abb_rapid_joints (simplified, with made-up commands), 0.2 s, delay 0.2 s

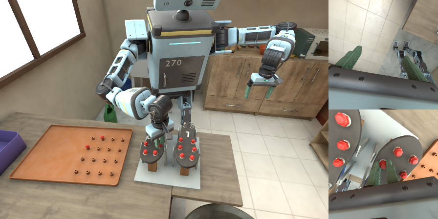R joints 75 32 -59 88 65 -103 22, 517 -212 154, -1 -2 -100, 41 -91 1, 16. L joints 130 68 -118 122 97 -83 40, 377 331 248, 0 1 -100, -20 -98 0, 100. Torso joints 495. Base. Camera 1040 -307 768, -77 17 -62, 20 98 1
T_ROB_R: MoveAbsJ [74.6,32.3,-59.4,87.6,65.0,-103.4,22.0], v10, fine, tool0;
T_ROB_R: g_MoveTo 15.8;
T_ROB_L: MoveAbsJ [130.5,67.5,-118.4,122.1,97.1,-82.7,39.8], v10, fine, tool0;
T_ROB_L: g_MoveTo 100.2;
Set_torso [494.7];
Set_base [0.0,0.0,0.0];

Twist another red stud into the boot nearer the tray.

T_ROB_R: MoveAbsJ [71.3,30.4,-53.9,87.9,60.9,-106.8,70.4], v150, fine, tool0;
T_ROB_R: g_MoveTo 0.0;
T_ROB_L: MoveAbsJ [130.6,67.6,-118.3,122.2,97.2,-82.7,39.9], v10, fine, tool0;
Set_base [0.0,-0.2,0.0];
